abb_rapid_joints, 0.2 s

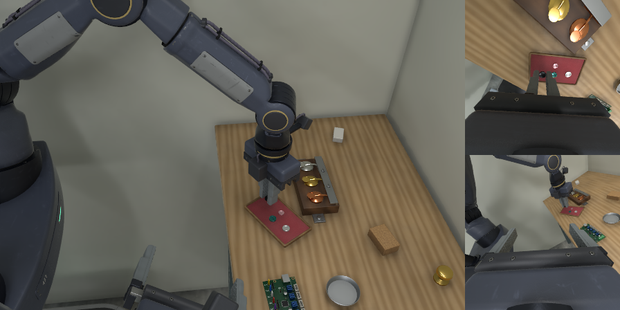R joints 19 26 -11 107 52 79 64, 423 -194 240, 13 93 -34, 89 -26 -38, 110. L joints -21 63 -21 72 -1 50 44, 579 99 45, 0 0 -100, 53 -85 0, 14. Torso joints 538. Camera 437 -515 744, 8 72 -68, 99 -11 0
T_ROB_R: MoveAbsJ [19.3,26.0,-11.3,106.8,52.5,78.9,63.6], vmax, fine, tool0;
T_ROB_R: g_MoveTo 110.0;
T_ROB_L: MoveAbsJ [-21.2,63.4,-20.7,71.8,-1.4,50.3,43.6], vmax, fine, tool0;
T_ROB_L: g_MoveTo 14.1;
Set_torso [538.0];

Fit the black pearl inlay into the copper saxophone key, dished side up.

T_ROB_R: MoveAbsJ [19.3,26.1,-11.3,106.7,52.5,78.9,63.6], vmax, fine, tool0;
T_ROB_L: MoveAbsJ [-20.2,66.2,-21.6,61.4,0.2,57.8,47.7], vmax, fine, tool0;
T_ROB_L: g_MoveTo 9.1;
